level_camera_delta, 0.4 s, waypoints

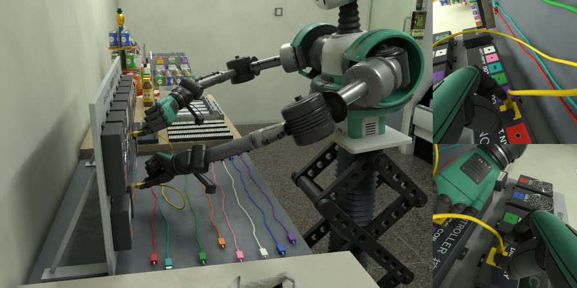R -222 353 1154, -87 44 -21, 23 -1 -97, 2, tips 17 35 124, 16 59 126, 7 45 63, -10 43 56, -21 42 51. L -219 501 1110, -85 51 -9, 12 2 -99, 1, tips 16 -37 124, 16 -61 125, 7 -45 63, -10 -43 56, -22 -42 51. Base. Camera 1336, 0 32 95, 100 1 0

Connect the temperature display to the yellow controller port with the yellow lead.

R487500501501500501498t501532485i507466482m500500499r500500500l500500500 L489501496499500500499t504469484i505531484m500500499r500500500l501501500 B500500500
